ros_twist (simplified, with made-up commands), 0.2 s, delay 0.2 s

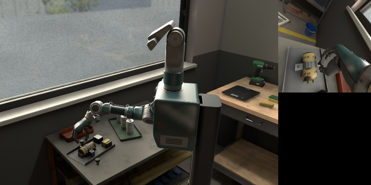R 573 -327 901, -1 -1 -100, 89 46 -1, 33, tips 15 23 124, 24 72 126, 6 71 125, -10 40 60, -22 40 55. Base. Camera 31 973 1800, 14 -91 -39, -99 -16 1

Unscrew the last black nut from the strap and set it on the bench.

twist: {linear: {x: 0.001, y: -0.002, z: -0.002}, angular: {x: -0.01, y: -0.05, z: -2.05}}
gripper: {position: 0.034}
thumb: {thumb_x: 0.000, thumb_y: 0.000, thumb_z: 0.000}
index: {index_x: 0.000, index_y: 0.000, index_z: 0.000}
middle: {middle_x: 0.000, middle_y: 0.000, middle_z: 0.000}
ring: {ring_x: 0.001, ring_y: -0.001, ring_z: 0.007}
little: {little_x: 0.000, little_y: 0.000, little_z: 0.000}
cmd_vel: {linear: {x: 0.000, y: 0.000}, angular: {z: 0.00}}
